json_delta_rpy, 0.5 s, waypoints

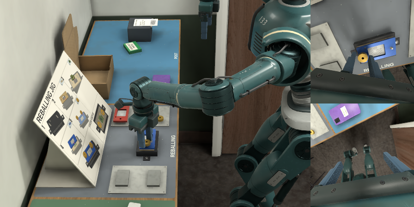R 332 -118 1105, 0 0 -100, 0 -100 0, 110. L 466 344 906, -1 0 -100, -33 -94 1, 33. Base. Camera 105 1566 1929, 21 -80 -57, -97 -23 -4

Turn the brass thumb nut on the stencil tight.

{"right": {"position": {"x": 0.2, "y": 0.0, "z": -0.2}}, "left": {"position": {"x": -15.7, "y": 15.2, "z": -3.4}, "rotation": {"roll": 0.0, "pitch": 0.0, "yaw": 0.1}}, "base": {"forward": -0.1, "left": -0.3, "turn_left": 0.0}}
